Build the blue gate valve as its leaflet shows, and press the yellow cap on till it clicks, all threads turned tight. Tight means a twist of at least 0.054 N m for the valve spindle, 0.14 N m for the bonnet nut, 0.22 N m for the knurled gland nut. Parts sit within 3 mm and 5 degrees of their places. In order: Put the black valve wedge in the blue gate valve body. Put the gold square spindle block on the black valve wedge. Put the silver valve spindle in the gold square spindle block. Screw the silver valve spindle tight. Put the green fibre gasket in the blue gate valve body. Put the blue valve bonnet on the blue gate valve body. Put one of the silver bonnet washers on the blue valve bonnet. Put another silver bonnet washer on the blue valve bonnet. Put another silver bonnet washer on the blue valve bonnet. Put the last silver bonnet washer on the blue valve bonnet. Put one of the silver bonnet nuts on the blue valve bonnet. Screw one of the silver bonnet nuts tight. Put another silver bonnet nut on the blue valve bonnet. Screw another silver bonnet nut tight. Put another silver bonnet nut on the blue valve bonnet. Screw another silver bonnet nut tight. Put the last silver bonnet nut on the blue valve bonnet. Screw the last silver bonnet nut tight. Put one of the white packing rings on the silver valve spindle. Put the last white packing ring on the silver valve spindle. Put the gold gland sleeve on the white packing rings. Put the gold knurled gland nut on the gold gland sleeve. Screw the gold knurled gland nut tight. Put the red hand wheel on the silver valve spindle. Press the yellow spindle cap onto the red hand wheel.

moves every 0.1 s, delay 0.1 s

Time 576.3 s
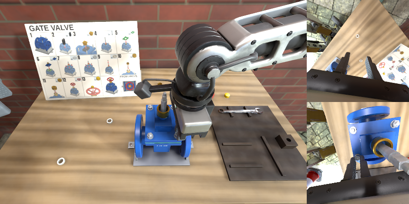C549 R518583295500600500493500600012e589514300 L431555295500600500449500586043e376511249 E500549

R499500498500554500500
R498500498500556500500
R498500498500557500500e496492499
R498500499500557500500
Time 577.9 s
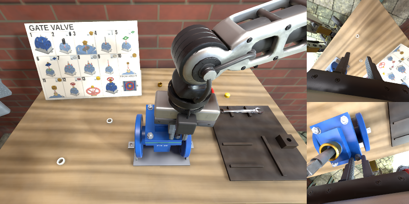C549 R516583294500600500600500504020e585508299 L431555295500600500449500586043e377511249 E500549

R502500501500443500500
R502500501500443500500
R502500502500444500500
R502500502500444500500e503505500
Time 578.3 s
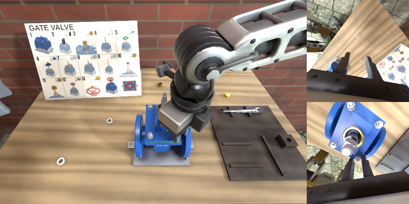C549 R517583294500600500564500577020e587511299 L431555295500600500449500586043e377511249 E500549

R501500503500444500500
R500500503500447500487
R500501501500466500500
hold
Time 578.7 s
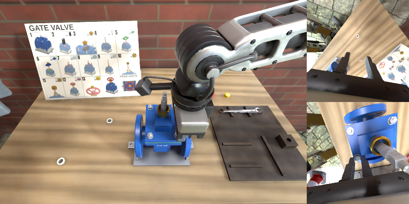C549 R518583295500600500491500600012e588513300 L431555295500600500449500586043e377511249 E500549

hold
R500500500500504500500
R500500499500523500500
R500500498500544500500e499493499
